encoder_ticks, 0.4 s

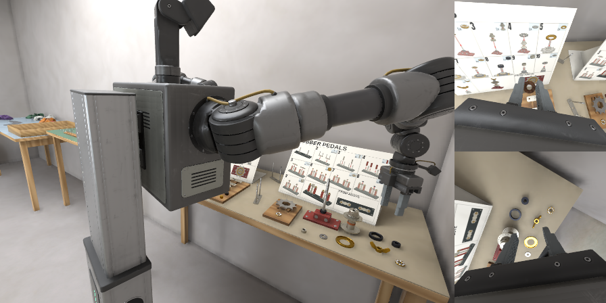R joints 112 41 -131 76 -68 22 -18, 588 -445 152, 0 0 -100, -61 -79 0, 51. L joints 121 48 -118 128 -63 -23 -19, 558 297 247, 62 -4 -79, -7 -100 0, 24. Torso joints 773. Base. Camera -235 -571 488, 64 72 -27, 76 -65 5
3319,2512,559,2917,1275,2295,1839,51,3426,2596,706,3500,1334,1788,1835,24,773,0,0,2048

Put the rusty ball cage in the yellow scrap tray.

3318,2513,559,2917,1276,2294,1839,51,3455,2747,670,3447,1282,1783,1807,13,774,0,0,2048
